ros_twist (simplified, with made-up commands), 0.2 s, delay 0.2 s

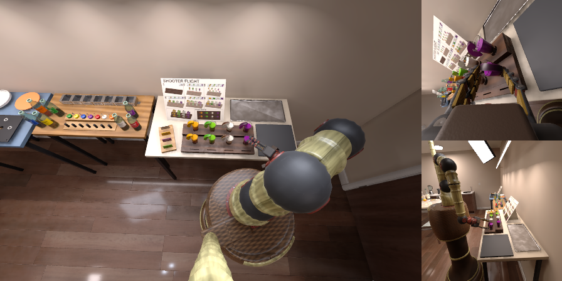R 340 -247 104, 84 19 -50, -35 -53 -78, 60. Camera 30 164 1042, 41 -16 -90, -37 -93 0

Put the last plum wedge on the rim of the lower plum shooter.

twist: {linear: {x: 0.002, y: 0.001, z: -0.013}, angular: {x: 0.00, y: 0.00, z: 0.00}}
gripper: {position: 0.059}
